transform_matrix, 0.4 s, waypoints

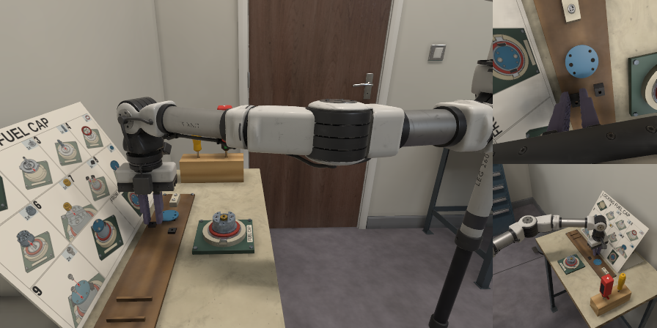R 921 20 40, 0 1 -100, -100 -10 0, 16. Camera 681 565 385, 6 -93 -37, -100 -6 -1
matrix: 0.096 -0.995 0.001 0.921 -0.995 -0.095 0.014 0.020 -0.014 -0.002 -1.000 0.040; gripper: 0.016

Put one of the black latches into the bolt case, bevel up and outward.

matrix: 0.480 -0.877 -0.021 0.901 -0.877 -0.480 0.011 0.025 -0.020 0.013 -1.000 0.090; gripper: 0.010
